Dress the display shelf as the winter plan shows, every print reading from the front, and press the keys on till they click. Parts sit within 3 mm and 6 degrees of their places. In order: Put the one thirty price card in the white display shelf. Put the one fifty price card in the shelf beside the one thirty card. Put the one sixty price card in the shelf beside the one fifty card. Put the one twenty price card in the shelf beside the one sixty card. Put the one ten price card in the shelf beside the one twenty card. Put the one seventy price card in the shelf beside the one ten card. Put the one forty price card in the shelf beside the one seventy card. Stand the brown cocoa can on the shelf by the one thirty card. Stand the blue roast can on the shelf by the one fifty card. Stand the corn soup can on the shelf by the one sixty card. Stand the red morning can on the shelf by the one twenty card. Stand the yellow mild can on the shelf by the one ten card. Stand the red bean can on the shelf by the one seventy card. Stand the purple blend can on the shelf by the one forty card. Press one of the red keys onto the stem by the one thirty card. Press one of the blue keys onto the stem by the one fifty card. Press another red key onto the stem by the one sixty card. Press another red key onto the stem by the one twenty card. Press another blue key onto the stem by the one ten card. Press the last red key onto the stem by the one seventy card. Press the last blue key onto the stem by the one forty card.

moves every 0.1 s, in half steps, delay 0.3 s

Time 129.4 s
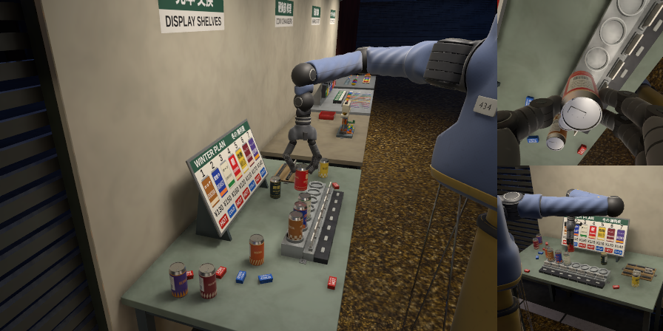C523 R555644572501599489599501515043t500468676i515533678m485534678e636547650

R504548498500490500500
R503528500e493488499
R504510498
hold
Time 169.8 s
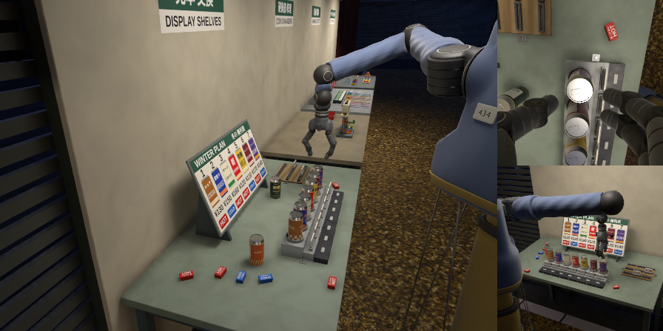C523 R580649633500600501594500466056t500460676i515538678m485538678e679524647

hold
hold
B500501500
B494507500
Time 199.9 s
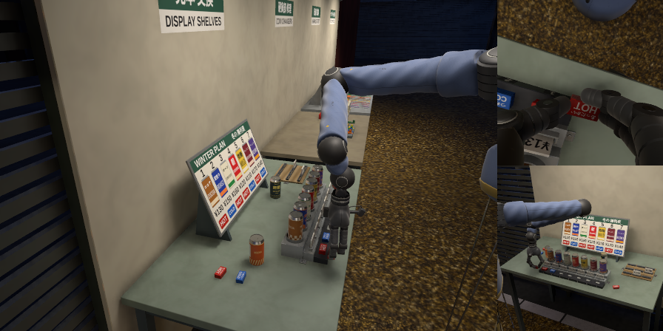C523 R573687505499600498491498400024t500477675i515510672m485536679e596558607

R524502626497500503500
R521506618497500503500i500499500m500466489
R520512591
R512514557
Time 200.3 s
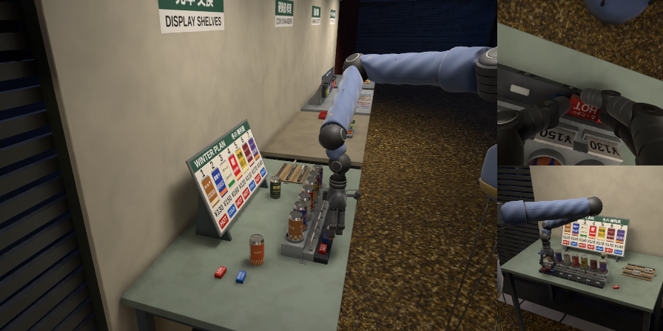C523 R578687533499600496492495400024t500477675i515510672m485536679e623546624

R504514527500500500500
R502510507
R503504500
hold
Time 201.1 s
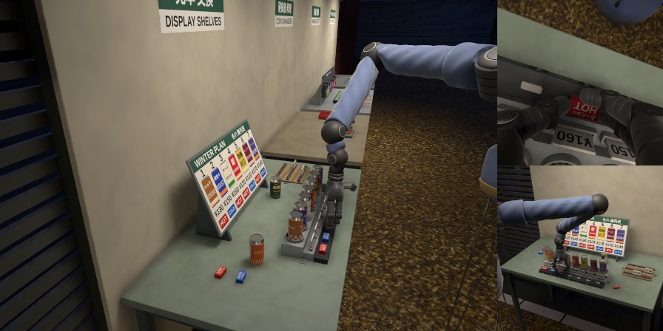C523 R581691552498600494492494400023t500477675i515509672m485536679e634541628

R500506500
R503508500
R503508500
R501506498
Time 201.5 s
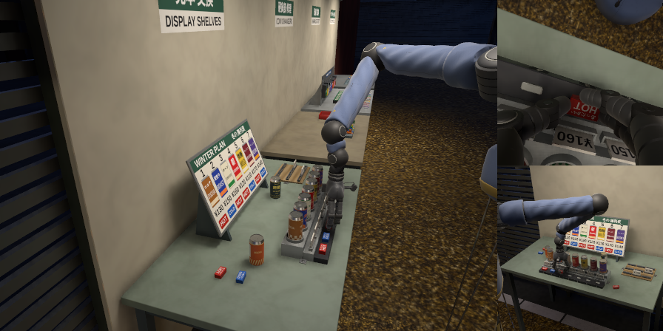C523 R581692552498600494492494400023t500477675i515509672m485536679e633541628

R501506498i500499500m500464488
R501506498
R503504500
R503506500
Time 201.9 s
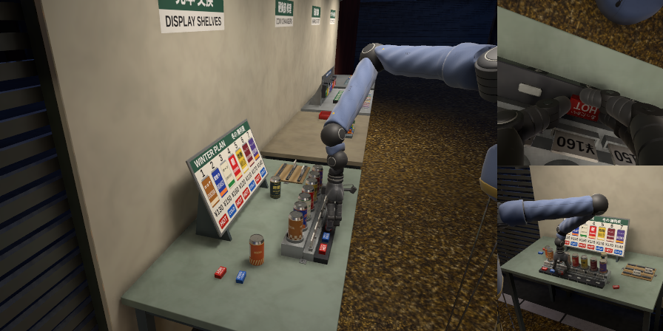C523 R581694552498600494492494400023t500477675i515509672m485536679e632542627

R501508498
R501510498
R501498498500500500500
Rt500524491m500469492
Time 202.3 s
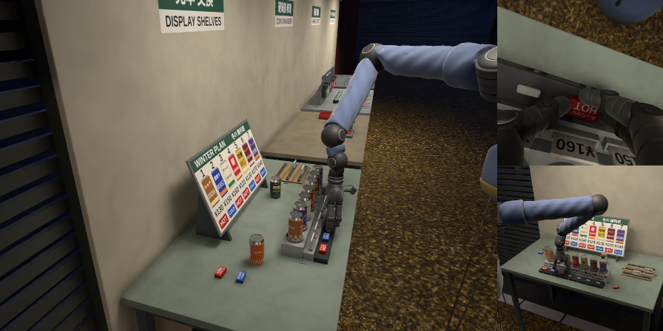C523 R581695552498600494492494400023t500476675i515508672m485536679e632542627

hold
R501498498
hold
Rt500522490m500467490
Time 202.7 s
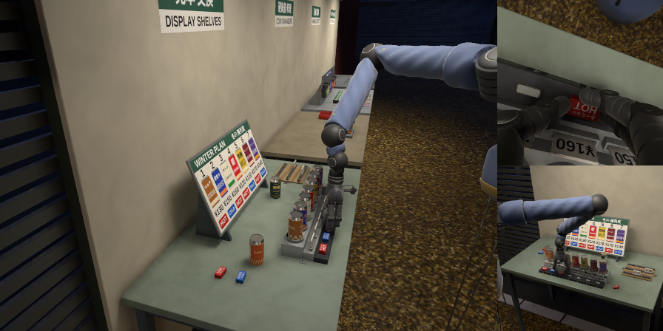C523 R581695552498600494492494400023t500477675i515508672m485536679e632541627

Rt500518493m500473493
Rt500507498m500490498
R501496498t500499500i500501500m500501500
Rt500498500i500502500m500502500
Rt500497500i500504501m500503500
Rt500497500i500505501m500504500
Rt500489500i500519503m500507499
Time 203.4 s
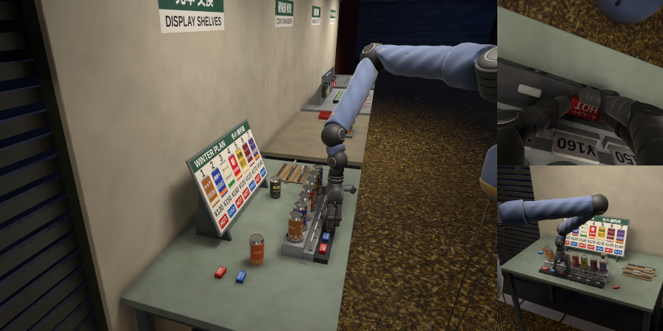C523 R581694552498600494492494400026t500475676i515509672m485539680e632541627

Rt500488500i500521504m500503499
Rt500491501i500519504m500498499
Rt500497501i500511503m500494499
R503496497i500506502m500493500
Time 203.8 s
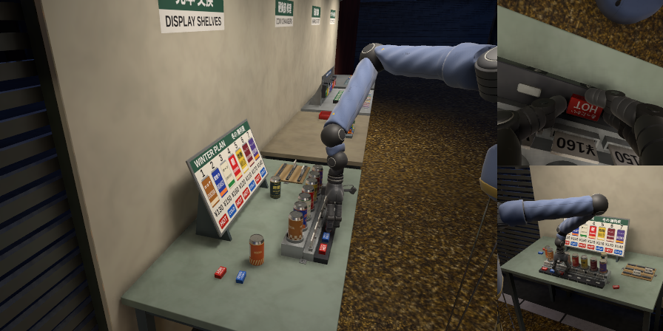C523 R581694552498600494492494400046t500466676i515524675m485544679e632541627

R503480497m500495500
R501456498500502500500t500497500i500504500m500499500
R495422493500504500500t500497500
R485392487501508498500i500503500
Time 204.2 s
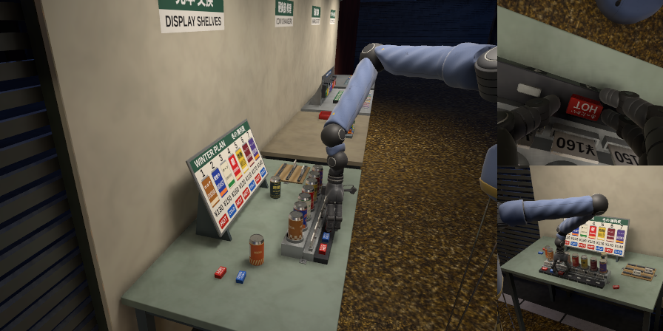C523 R581693552498600494492494400051t500463677i515535678m485538678e633541628

R464384477503510497500
R440390465503512497500
R418412451503514497500
R400434441503514497500
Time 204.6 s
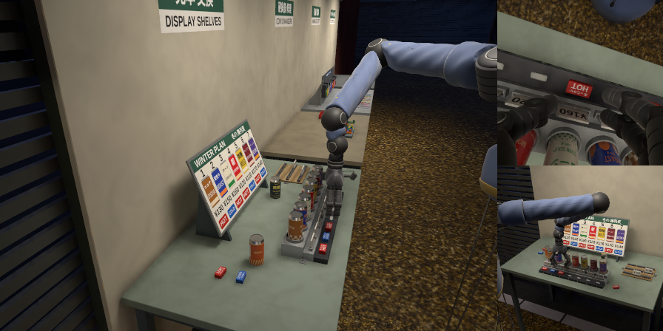C523 R576672549498600495487494401056t500460677i515538678m485538678e638537629

R388458434503516497500
R385478431503516497500
R384492430503516497500e381534436
R387504430503518500500
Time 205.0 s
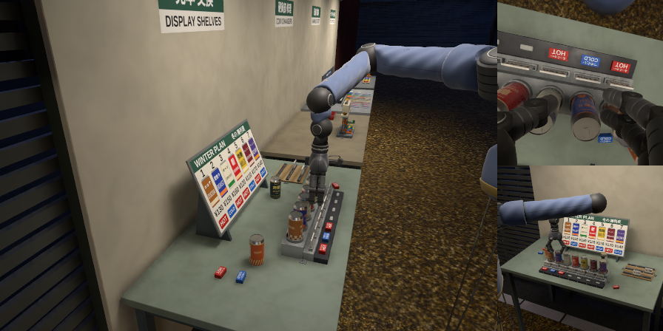C523 R555657538499600496476496403056t500460677i515538678m485538678e620544622

R381510427503518500500
R385520431504518498500
R387526432503518500500
R388530434502518501500
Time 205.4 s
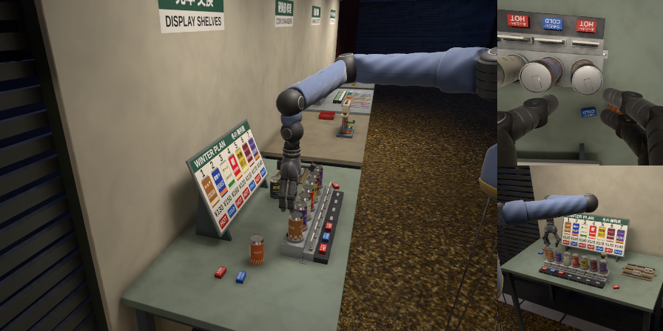C523 R529658523502600497463498407056t500460677i515538678m485538678e594551606

R393534435500516500500e419526410
R398538437501516498500e418508402
R398544437502514501500e416484395
R397552439502514501500e417470385
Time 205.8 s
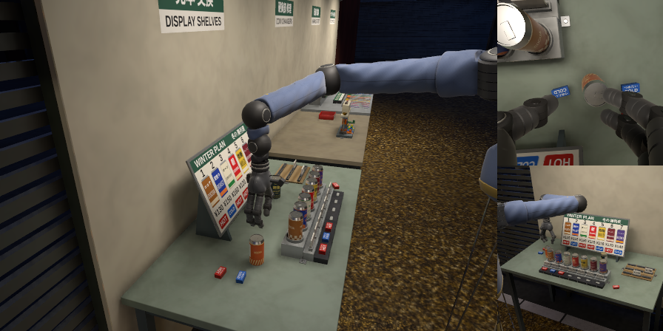C523 R504666508504600497451500413056t500460677i515538678m485538678e573558586

R406562447502512501500e427484382
R418570454500510503500e442516390
R444574470500508503500
R470570483500506503500
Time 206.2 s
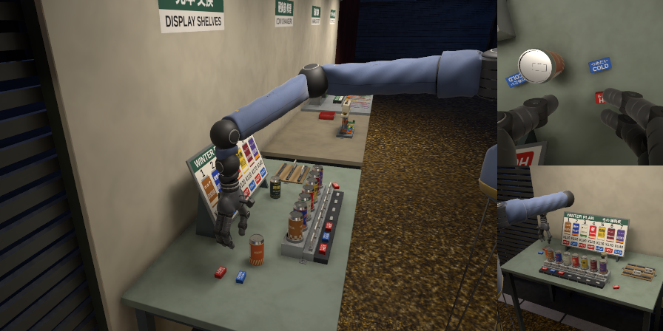C523 R481678495506600498442502418056t500460677i515538678m485538678e555554561

R488552492
R498532499500502503500
R502514501
hold
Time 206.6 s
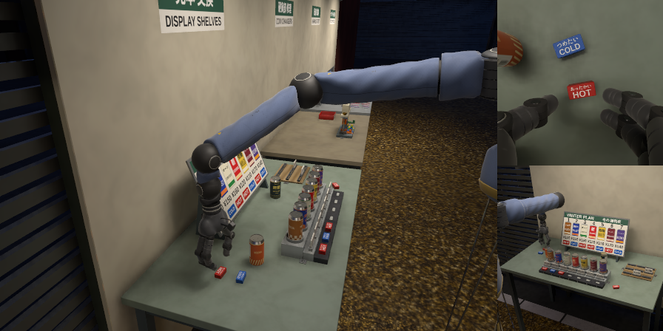C523 R472693490506600498438502421056t500460677i515538678m485538678e550561547

hold
hold
hold
hold
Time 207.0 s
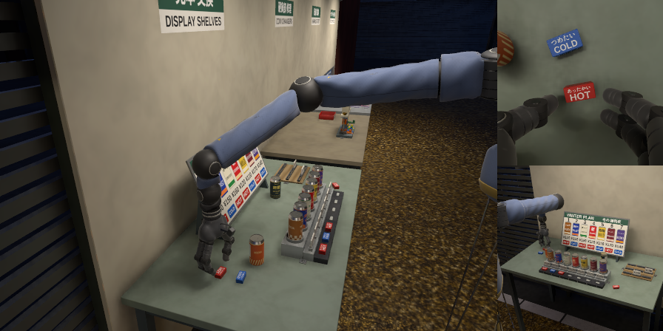C523 R472695490506600498438502422056t500460677i515538678m485538678e550563546

hold
R504496501
hold
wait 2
R504504498
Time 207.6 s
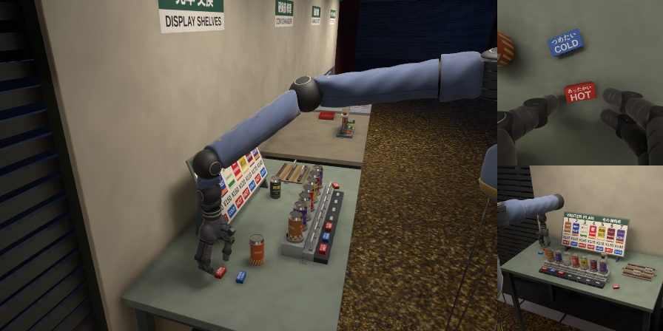C523 R472695491505600498438502422056t500460677i515538678m485538678e550563547

R507512498t500501500m500499500
R507516498502498501500t500504499i500497499m500497499
R504516498t500503500i500497500m500497500
R503514497t500507499i500494499m500494499
R503510497t500503500i500498500m500497500
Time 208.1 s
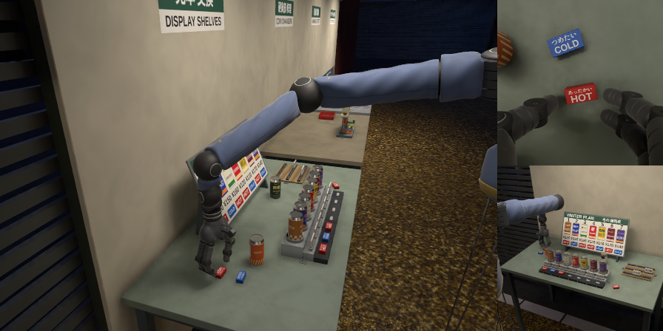C523 R472697491506600498438502422055t500460677i515538678m485538678e550564546

R504504498t500510500i500491500m500490500
R503500500t500510501i500489501m500489501
Rt500502500i500493500m500494500
Rt500508497i500494498m500497498
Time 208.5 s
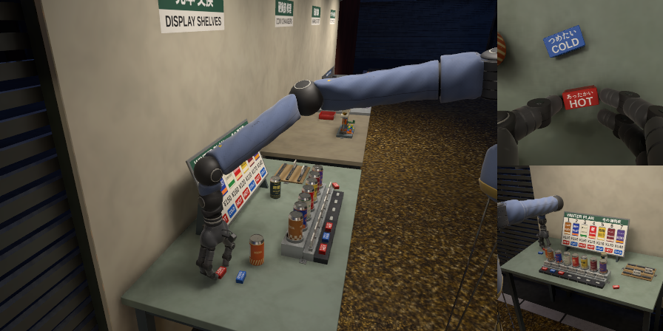C523 R472701490505600498439502421045t500466676i515534677m485533678e550566545

Rt500518493i500486495m500492496
Rt500526489i500481493m500486494
R504494498i500479493
R504478498500498500500t500523491i500473492m500490497
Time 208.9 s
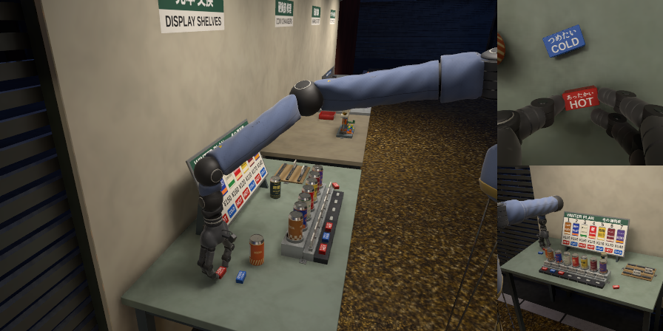C523 R472701490505600498439502421036t500470676i515532678m485524677e550566545

R506456502500492500500t500520493i500470491
R519424511500478500500i500468491e505456528
R536400523500466500500t500518494i500467490e514440551
R557398535498456499500e524440568
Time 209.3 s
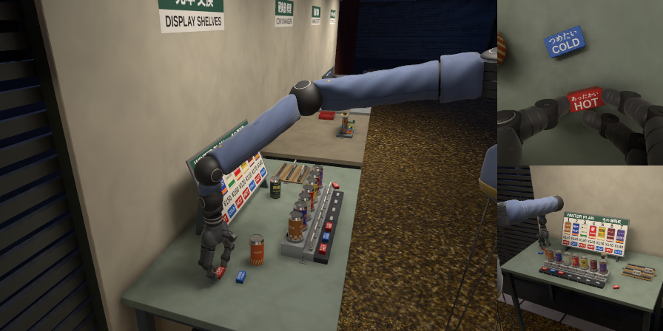C523 R472698490505600498440502420025t500477674i515537679m485511672e551564547

R573410547498448499500e535444577
R582424552498442499500t500520493i500466490m500499500
R587436555500438497500
R593452558500436497500
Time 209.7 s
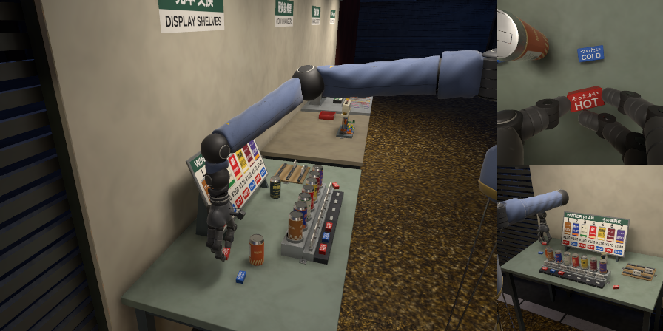C523 R481679497505600499464501407024t500476675i515536679m485509672e557550564

R590456558500434497500
R591464559500432497500
R593468558500432497500
R593472558501432496500e563484564
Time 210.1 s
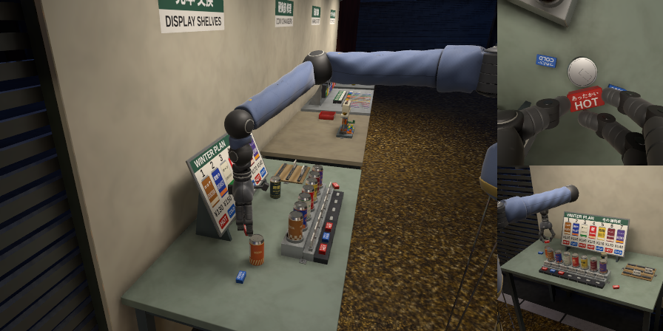C523 R500666509504600501511500401023t500476675i515536679m485508672e570542583

R591472557501430496500e563486562
R590476555501430496500e567498560
R591480557500430497500e577502560
R590484558500430497500
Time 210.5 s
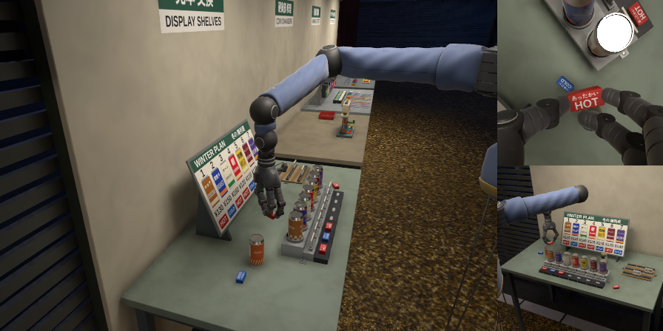C523 R520660522504600503559500420023t500476675i515536679m485508672e585539599

R590486558501432496500
R591492557501432496500
R594496556501432496500
R593502558501432498500
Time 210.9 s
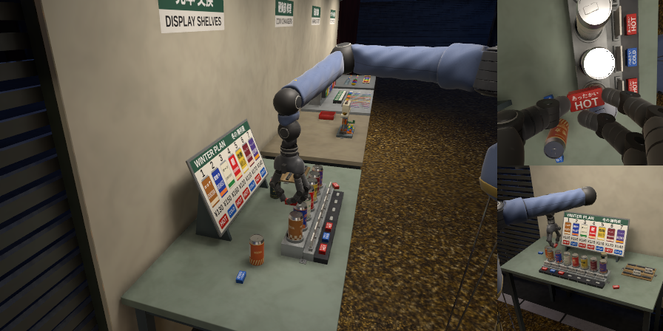C523 R539656535503600504592499462023t500477675i515536679m485508672e603540613

R594510559501434498500e609518548
R594522559503436497500i500465488e614522545
R591536557503436497500
R585554551500438497500
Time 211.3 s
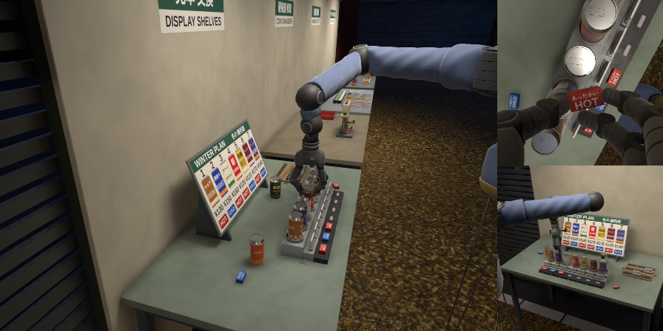C523 R560656549501600506599498514023t500477675i515536679m485508672e626543625

R576572546500442497500
R557588535501448498500e556506514
R540594524502456501500
R522582514502466501500
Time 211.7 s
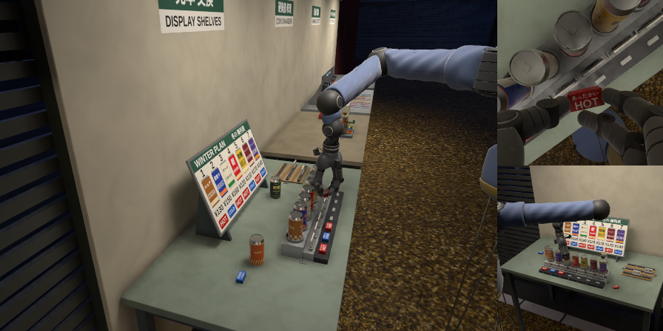C523 R579666561500600507581496558023t500476675i515536679m485508672e647546632

R513566506500476500500
R506544500500486500500
R503522497499494502500
R503508500t500519493
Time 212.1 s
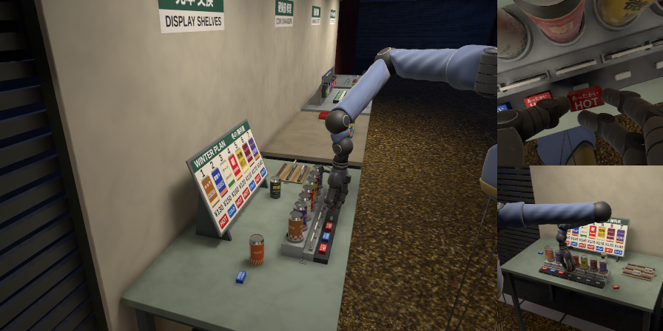C523 R586686566498600508560495580023t500476675i515536679m485508672e647546632

hold
hold
hold
hold
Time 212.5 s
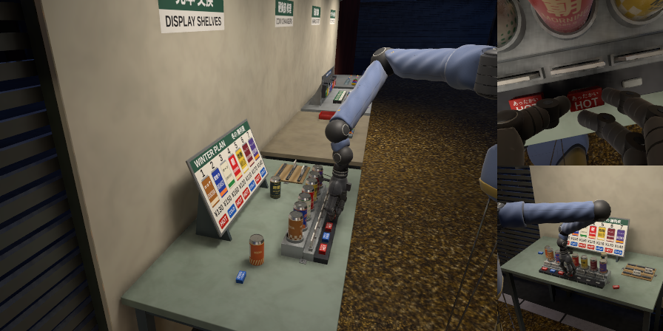C523 R587692567497600507556495583023t500476675i515536679m485508672e646546631

hold
R501498496
hold
R501496496
hold
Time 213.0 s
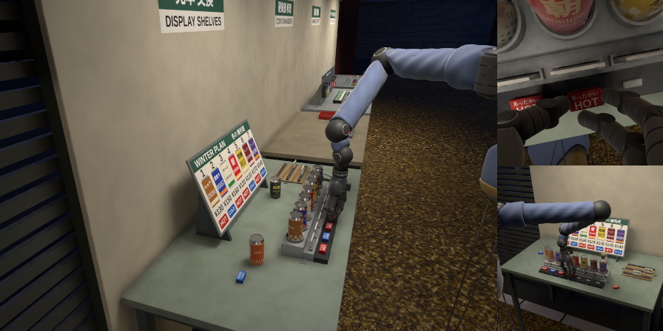C523 R587691567497600507556496583023t500476676i515536679m485508672e646546631

hold
hold
R501500498500502500500
R498502499500504500500
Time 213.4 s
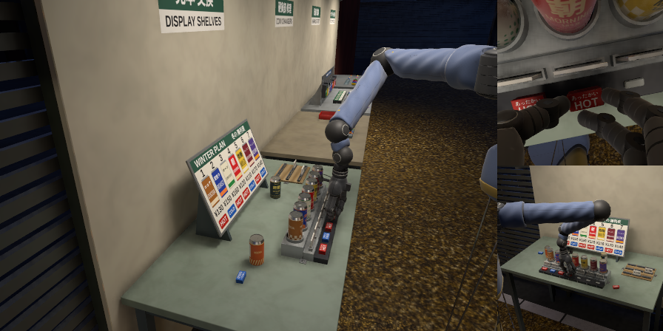C523 R586691566497600507556496583023t500476676i515536679m485508672e645546631

R498506499500506500500e484490497
R500508497
R503508497
R501506498
R503506500
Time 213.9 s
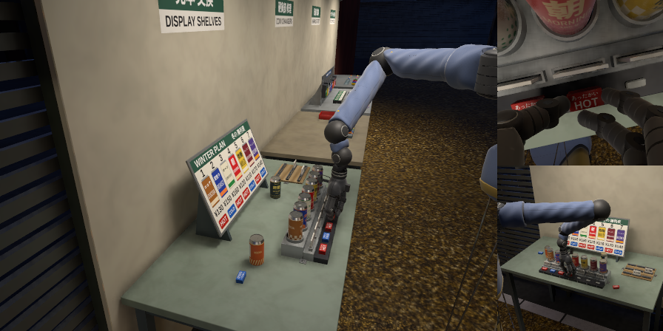C523 R586693566498600507559496581023t500476676i515536679m485508672e642545630

R504504498
R504504498
R503506500
R503508500t500518493
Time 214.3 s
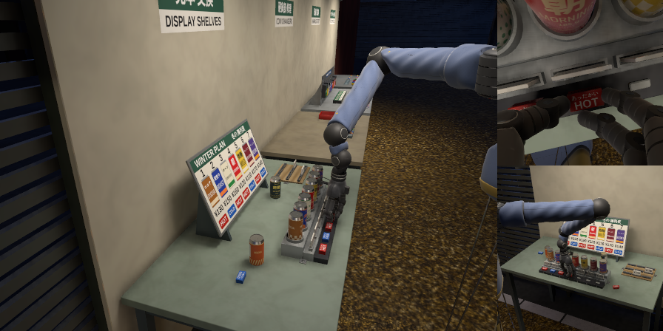C523 R586695566497600507559496581023t500476676i515536679m485508672e641545630

R504508498
R503496500
hold
hold
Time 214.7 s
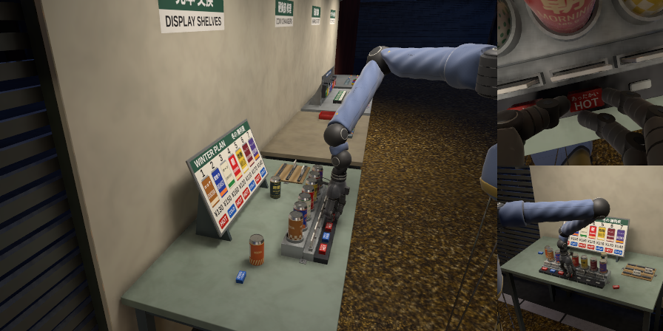C523 R585695566497600507559496581023t500476675i515536679m485508672e640545630

R503498497
hold
hold
Rt500515495i500472491
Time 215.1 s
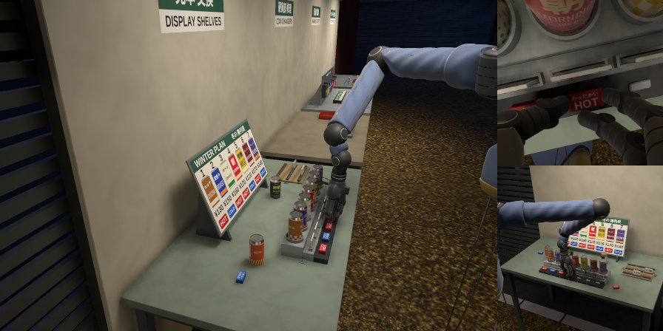C523 R586695566497600507559496581023t500476675i515536679m485508672e641545630

R504496498t500506499i500489498
Rt500499500i500501500m500501500
Rt500498500i500502500m500502500
Rt500497500i500503500m500504501
Rt500496500i500503500m500505501
Rt500490500i500507499m500519504
Ri500504499m500521504
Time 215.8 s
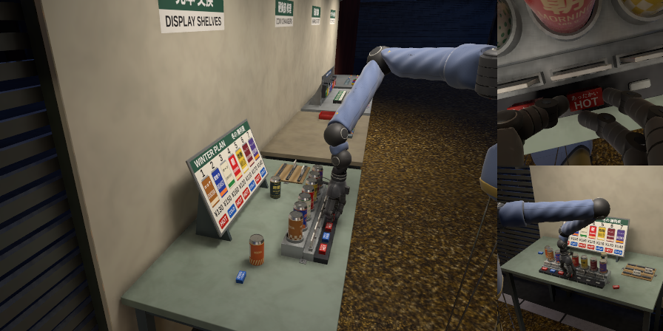C523 R586695566497600507559496581028t500474676i515539679m485509672e641545630

Ri500500499m500519504
Ri500495500m500511503
Rt500497501i500493500m500506502
R500494497t500496501
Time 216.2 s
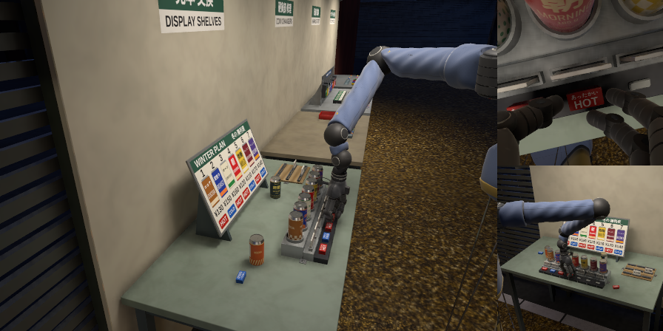C523 R586695566497600507559496581047t500465676i515544678m485527676e641545630

R500478497m500502500
R501456496500498500500t500493501i500501500m500504500
R495422490500496500500t500494501
R484396481500494500500t500498500
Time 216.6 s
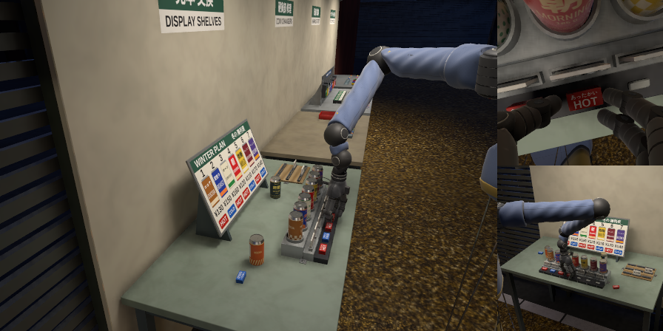C523 R586694566498600507559496581050t500464676i515538678m485535678e642544630

R466392466500490500500t500501500e501502498
R446402449501488498500e460508492
R427418435500488497500
R416436426500486497500
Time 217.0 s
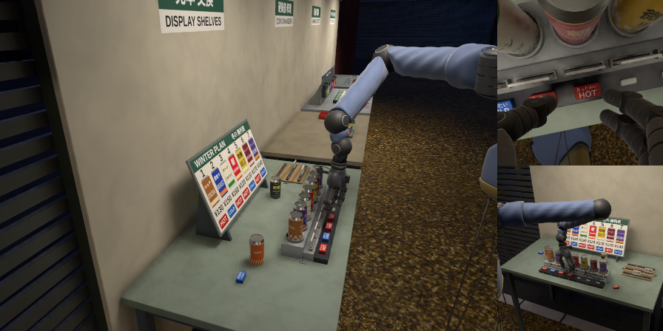C523 R583676563497600506556497583057t500459677i515539678m485538678e647544632

R410452421500486497500
R407464418498486499500
R407474415498484499500
R409482415500484500500e387492441
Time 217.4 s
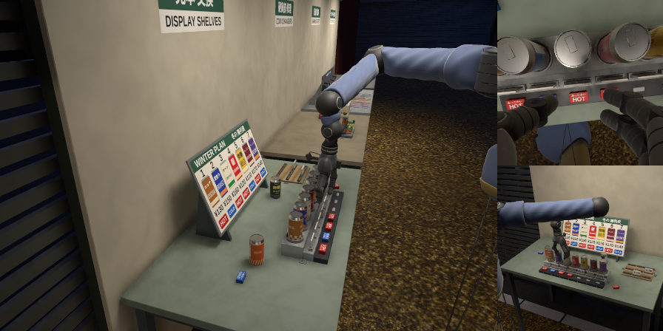C523 R566660549497600505547497588056t500460677i515539678m485538678e626543625

R407488415499484502500e393488438
R405494417497484500500
R408500417498484499500
R408506417497484500500
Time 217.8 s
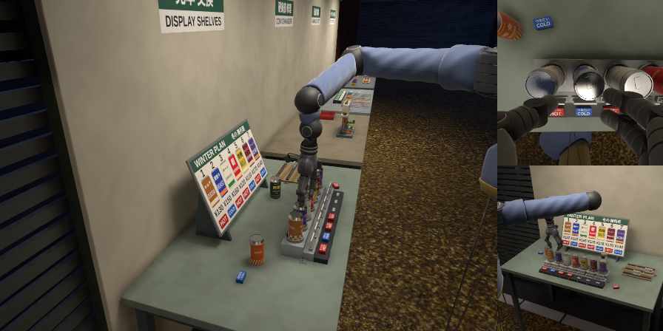C523 R545656530498600504536497593056t500460677i515539678m485538678e600541611

R408512417497484500500e417500422
R410518418499484502500e418498414
R410528418499484502500
R413540423499486502500
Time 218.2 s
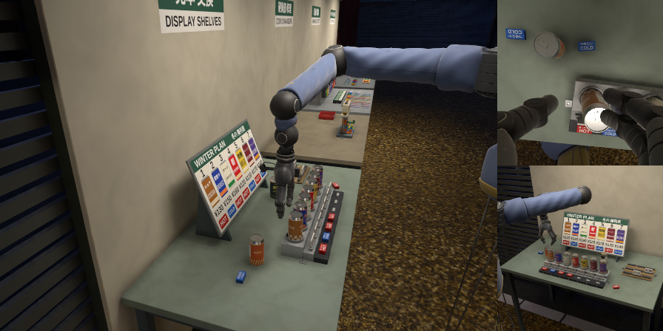C523 R523657512499600502524498597056t500460677i515539678m485538678e578541593

R419556428499486502500
R428570436499488502500
R446586449499490502500
R463594463499490502500e468546436
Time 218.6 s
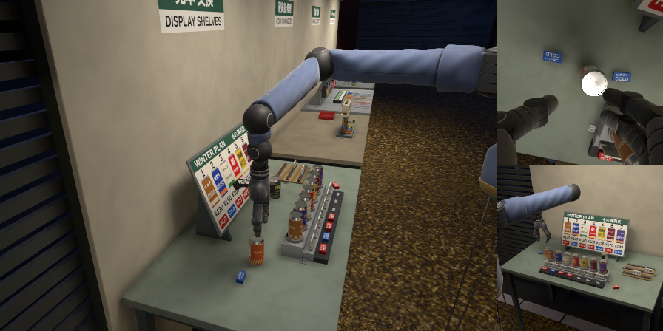C523 R502665494500600501512499599056t500460677i515539678m485538678e561544572

R480584480
R491566492499496504500
R500546500
R504526501
